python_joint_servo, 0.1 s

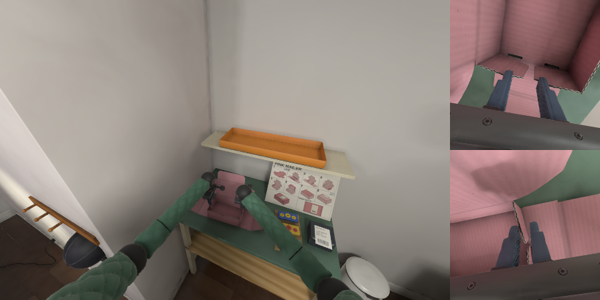R joints 30 13 -41 85 12 -86 52, 848 -68 87, 36 -9 -93, -24 -97 0, 16. L joints 36 17 -36 74 31 -90 -77, 885 156 80, 11 -3 -99, -96 25 -11, 36. Torso joints 926. Base. Camera 154 8 909, 86 6 -51, 7 -100 0
right.servo_j([0.529, 0.234, -0.711, 1.482, 0.207, -1.503, 0.902])
right.gripper.move(0.016)
left.servo_j([0.630, 0.294, -0.635, 1.294, 0.542, -1.564, -1.341])
left.gripper.move(0.036)
torso.move(0.926)
base.move(0.000, 0.000, 0.000)

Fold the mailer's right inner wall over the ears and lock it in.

right.servo_j([0.523, 0.282, -0.661, 1.530, 0.330, -1.618, 0.861])
right.gripper.move(0.000)
left.servo_j([0.630, 0.291, -0.638, 1.281, 0.542, -1.562, -1.344])
torso.move(0.924)
